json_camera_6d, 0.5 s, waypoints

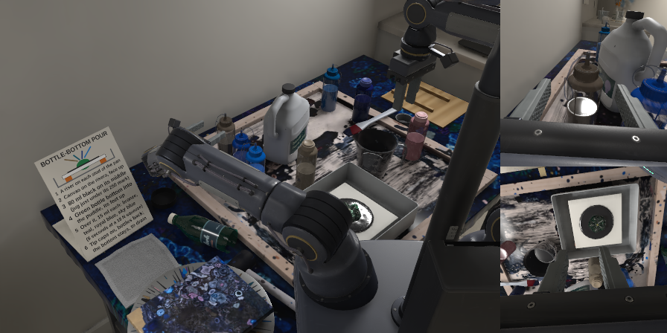R 357 -151 1161, 1 77 64, -78 41 -48, 37. L -121 -112 1539, 62 -44 65, 78 40 -48, 78. Base. Camera 1854, 0 -76 -64
{"right": {"position": [0.357, -0.151, 1.161], "rotation": [0.626, 0.499, -0.599, -0.780, 0.406, -0.477], "gripper": 0.037}, "left": {"position": [-0.121, -0.112, 1.539], "rotation": [0.050, -0.803, -0.594, 0.780, 0.403, -0.479], "gripper": 0.078}, "base": [0.000, 0.000, 0.000]}

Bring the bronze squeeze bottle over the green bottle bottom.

{"right": {"position": [0.357, -0.151, 1.161], "rotation": [0.626, 0.500, -0.599, -0.780, 0.406, -0.477], "gripper": 0.037}, "left": {"position": [-0.104, -0.093, 1.575], "rotation": [0.051, -0.804, -0.593, 0.780, 0.403, -0.479], "gripper": 0.078}, "base": [0.000, 0.000, 0.000]}
